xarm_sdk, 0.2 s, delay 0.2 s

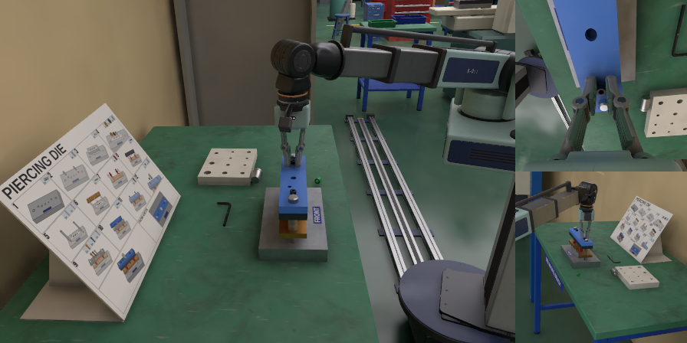R 466 563 146, 0 0 -100, 97 24 0, 12. Base. Camera 174 1352 556, 39 -80 -46, -91 -42 -4
arm.set_servo_cartesian([466.1, 563.1, 145.9, -179.8, 0.0, 103.6])
arm.set_gripper_position(104)
base.move(0.0, 0.0, 0.0)

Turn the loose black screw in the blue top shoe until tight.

arm.set_servo_cartesian([471.8, 561.3, 145.8, -179.8, 0.0, 55.1])
arm.set_gripper_position(194)
